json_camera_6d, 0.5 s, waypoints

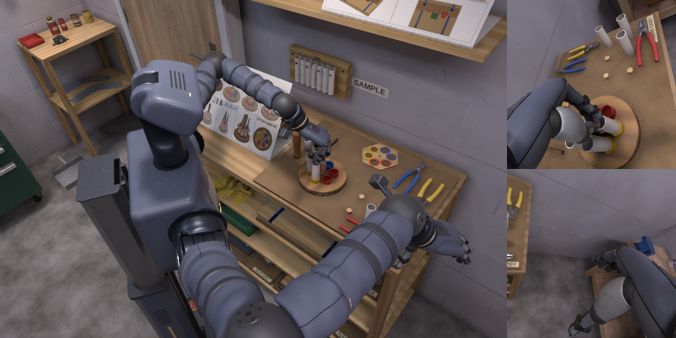R 351 178 771, 9 71 70, 96 -25 13, 96, tips 15 -12 123, 21 106 124, 4 106 125, -13 107 122, -28 104 102. L 206 -31 1238, 8 71 70, -97 -12 23, 0, tips 14 -41 123, 23 -51 126, 6 -53 124, -10 -40 60, -21 -40 55. Base. Camera 1004, -9 -71 -70
{"right": {"position": [0.351, 0.178, 0.771], "rotation": [-0.265, -0.664, 0.699, 0.960, -0.247, 0.129], "gripper": 0.096, "thumb": [0.015, -0.012, 0.123], "index": [0.021, 0.106, 0.124], "middle": [0.004, 0.106, 0.125], "ring": [-0.013, 0.107, 0.122], "little": [-0.028, 0.104, 0.102]}, "left": {"position": [0.206, -0.031, 1.238], "rotation": [-0.243, 0.700, -0.672, -0.966, -0.115, 0.230], "gripper": 0.000, "thumb": [0.014, -0.041, 0.123], "index": [0.023, -0.051, 0.126], "middle": [0.006, -0.053, 0.124], "ring": [-0.010, -0.040, 0.060], "little": [-0.021, -0.040, 0.055]}, "base": [0.000, 0.000, 0.000]}

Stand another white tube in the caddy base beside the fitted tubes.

{"right": {"position": [0.350, 0.177, 0.770], "rotation": [-0.265, -0.664, 0.699, 0.960, -0.248, 0.128], "gripper": 0.096, "thumb": [0.015, -0.012, 0.123], "index": [0.021, 0.106, 0.124], "middle": [0.004, 0.106, 0.125], "ring": [-0.013, 0.107, 0.122], "little": [-0.028, 0.104, 0.102]}, "left": {"position": [0.245, -0.018, 1.183], "rotation": [-0.386, 0.674, -0.630, -0.918, -0.214, 0.335], "gripper": 0.037, "thumb": [0.015, -0.021, 0.125], "index": [0.023, -0.073, 0.126], "middle": [0.007, -0.073, 0.125], "ring": [-0.010, -0.040, 0.065], "little": [-0.021, -0.040, 0.059]}, "base": [0.000, 0.000, 0.001]}
